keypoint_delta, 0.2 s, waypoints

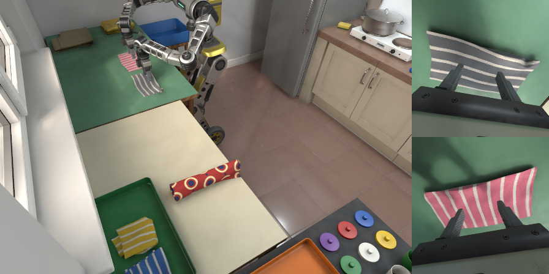R -490 871 1612, 0 100 0, 51 0 -86, 69. L -347 871 1351, 1 100 0, 49 0 -87, 69. Base. Camera 919, 0 72 70, 100 0 0

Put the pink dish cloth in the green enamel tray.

R498519499501500500501500500 L501520498497500500498499501 B500500500
